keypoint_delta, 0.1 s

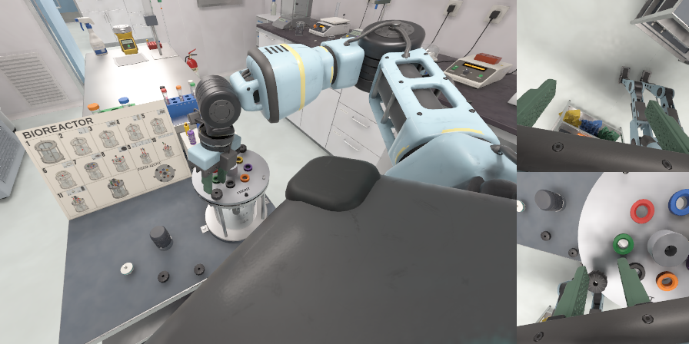R -105 382 340, -16 99 -3, 56 12 82, 37. L -442 235 -241, 0 100 0, 65 0 76, 110. Base. Head -49 45. Camera 621, 0 71 70, 100 0 0

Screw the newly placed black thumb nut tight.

R510505509504501506500499498 L500499502500501499500501499 B500500500
